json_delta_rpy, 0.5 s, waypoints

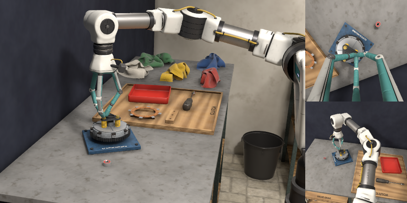R 678 28 108, 0 0 -100, 84 54 1, 0, tips 0 -5 198, 4 3 198, -5 3 198. Base. Camera 274 1241 609, 18 -92 -34, -98 -20 2

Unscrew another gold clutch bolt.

{"arm": {"position": {"x": -0.7, "y": 0.5, "z": 1.9}, "rotation": {"roll": -0.1, "pitch": 0.5, "yaw": -17.8}, "grip": 0.08, "thumb": {"thumb_x": 0.0, "thumb_y": -9.2, "thumb_z": 1.3}, "index": {"index_x": 7.9, "index_y": 4.3, "index_z": 1.4}, "middle": {"middle_x": -8.0, "middle_y": 3.8, "middle_z": 1.1}}, "base": {"forward": -0.1, "left": 0.0, "turn_left": 0.0}}
